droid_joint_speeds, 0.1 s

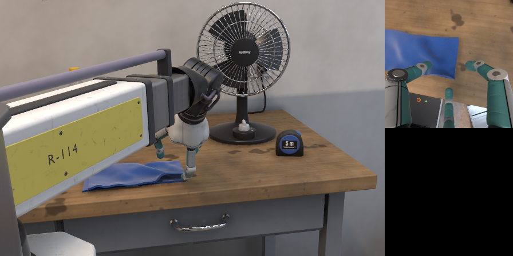R joints 36 51 51 26 -70 70, 616 -288 55, 51 13 -85, -27 -92 -30, 74, tips 0 -46 146, 39 23 147, -39 23 147. Torso joints 683. Camera -354 -179 424, 95 -14 -29, -15 -99 -3

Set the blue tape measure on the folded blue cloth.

[0.26, 0.030, 0.030, 0.22, 0.22, -0.35, 0.43, 0.000, 0.000, 0.000, 0.000, 0.000, 0.000, 0.000, 0.000, 0.000, -0.014]
